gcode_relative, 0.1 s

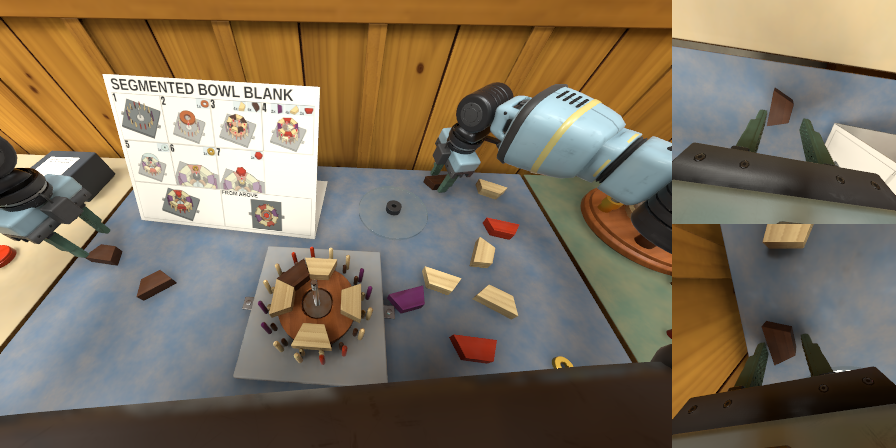R 660 -308 26, 16 1 -99, -99 -6 -16, 47. L 503 461 59, -1 1 -100, 98 -22 -1, 47. Base. Head -4 53. Camera 206 -5 456, 60 -4 -80, -7 -100 0

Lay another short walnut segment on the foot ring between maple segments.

T1 G91 G1 X0.0 Y0.0 Z0.0 A0.0 B0.0 C0.0 S32.0
